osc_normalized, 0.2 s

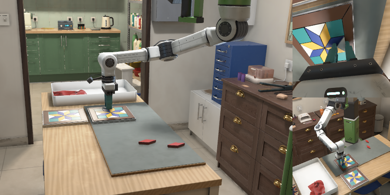R 784 339 45, 0 0 -100, 87 -50 0, 27. Base. Camera -450 1380 565, 66 -70 -28, -72 -69 2

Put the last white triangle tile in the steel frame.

[0.001, -0.001, -0.020, 0.000, 0.000, 0.000, 0.51, 0.000, 0.000, 0.000]
